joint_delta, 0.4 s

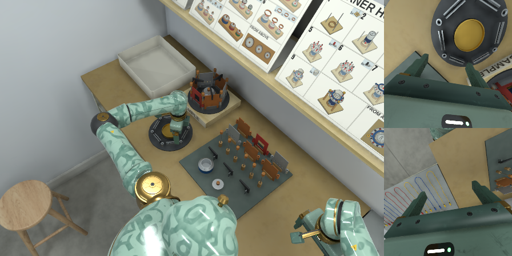R joints 133 28 -94 105 -96 116 -142, 402 -89 323, 0 0 -100, 0 100 0, 110. L joints 93 106 -94 108 118 -97 -8, 303 571 82, 0 1 -100, 63 77 1, 91. Torso joints 302. Base. Camera 21 -150 1169, 25 53 -81, 90 -45 -1

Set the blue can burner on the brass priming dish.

L457441572634523456740500 B500500500
